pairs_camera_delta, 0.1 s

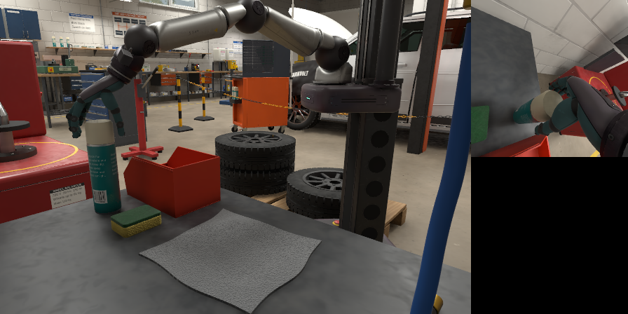R -329 -61 788, 1 96 26, -98 6 -19, 87, tips 15 -4 125, 21 98 125, 4 98 125, -12 99 122, -28 99 105. Camera 346, 0 -97 -26

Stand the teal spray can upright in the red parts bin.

position x=+1 y=+8 z=+2 grip=+1 thumb thumb_x=+0 thumb_y=+0 thumb_z=+0 index index_x=+0 index_y=+0 index_z=+0 middle middle_x=+0 middle_y=+0 middle_z=+0 ring ring_x=+0 ring_y=+0 ring_z=+0 little little_x=+0 little_y=+0 little_z=+0
